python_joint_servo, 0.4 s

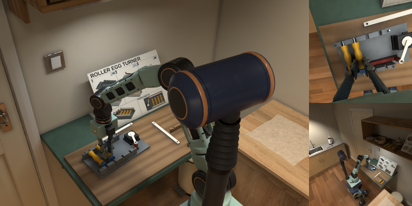R joints 1 28 23 102 -13 52 20, 495 142 70, 0 0 -100, 13 -99 0, 19. Torso joints 300. Camera -390 561 1030, 64 -49 -59, -60 -80 1
arm.servo_j([0.022, 0.492, 0.404, 1.785, -0.232, 0.910, 0.354])
arm.gripper.move(0.019)
torso.move(0.300)

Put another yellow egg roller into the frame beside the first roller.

arm.servo_j([0.017, 0.511, 0.397, 1.792, -0.240, 0.887, 0.356])
arm.gripper.move(0.012)
